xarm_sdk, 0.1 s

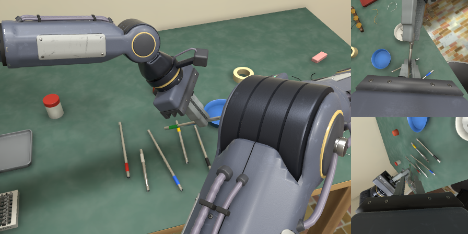R 630 -139 169, 0 85 -53, -35 -49 -80, 24. L 628 -75 137, 17 -51 -84, -98 -9 -15, 7. Camera 131 -233 655, 65 29 -70, 38 -92 -2
right.set_servo_cartesian([629.9, -138.5, 168.7, -123.5, 17.1, -11.0])
right.set_gripper_position(183)
left.set_servo_cartesian([627.7, -74.8, 137.3, -170.1, -31.4, -89.7])
left.set_gripper_position(51)

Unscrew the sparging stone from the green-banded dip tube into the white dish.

right.set_servo_cartesian([630.0, -138.8, 168.9, -123.5, 17.0, -11.0])
right.set_gripper_position(0)
left.set_servo_cartesian([627.7, -74.9, 137.5, -170.1, -31.4, -89.7])
left.set_gripper_position(0)
